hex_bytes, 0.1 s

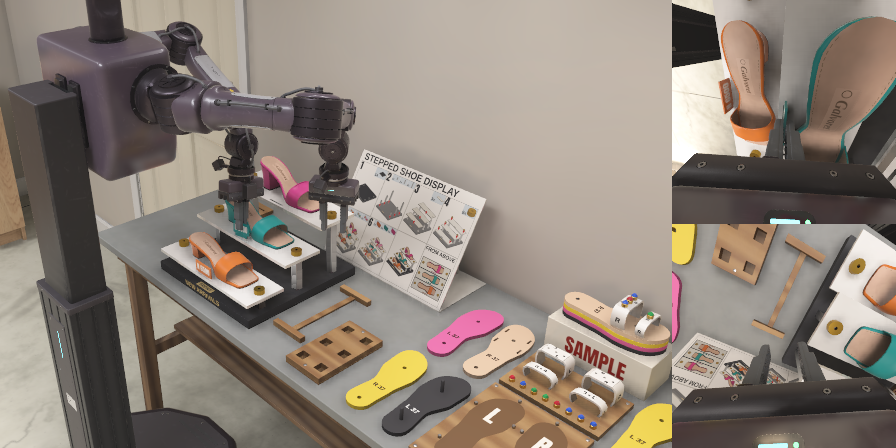R 0 887 1631, 0 100 0, -96 0 27, 36. L -237 950 1750, -3 97 -22, 72 18 68, 2. Base. Camera 1106, 0 48 88, 100 -1 0

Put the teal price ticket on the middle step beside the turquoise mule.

800800800800800800AD37F27ED81D77187880CFFF800800800
